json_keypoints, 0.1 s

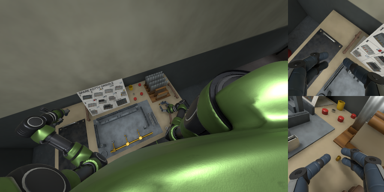R 386 -351 73, 74 35 -57, 61 -70 36, 22, tips 0 -20 146, 12 19 146, -12 19 146. L 482 413 356, 32 30 -90, 57 -82 -7, 30, tips 0 24 146, 12 -23 147, -12 -23 147. Base. Camera 93 -26 1003, 44 -19 -88, -39 -92 0
{"right": {"points": [297.4, -393.5, 142.0, 373.5, -336.5, 65.9, 399.2, -366.1, 81.0], "thumb": [0.0, -20.1, 145.8], "index": [11.5, 19.0, 146.4], "middle": [-11.5, 19.1, 146.4]}, "left": {"points": [442.8, 377.0, 464.3, 495.8, 392.4, 354.8, 467.2, 433.2, 358.1], "thumb": [0.0, 23.8, 145.5], "index": [11.5, -23.3, 146.7], "middle": [-11.5, -23.3, 146.7]}, "base": [0.0, 0.0, 0.000]}

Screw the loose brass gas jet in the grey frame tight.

{"right": {"points": [313.6, -426.2, 157.5, 350.7, -361.4, 61.3, 387.2, -376.2, 74.4], "index": [11.5, 18.4, 146.3]}, "left": {"points": [442.6, 376.7, 464.5, 495.6, 392.1, 355.0, 466.9, 433.0, 358.3], "thumb": [0.0, 23.9, 145.2], "index": [11.5, -23.3, 146.2], "middle": [-11.5, -23.3, 146.2]}}
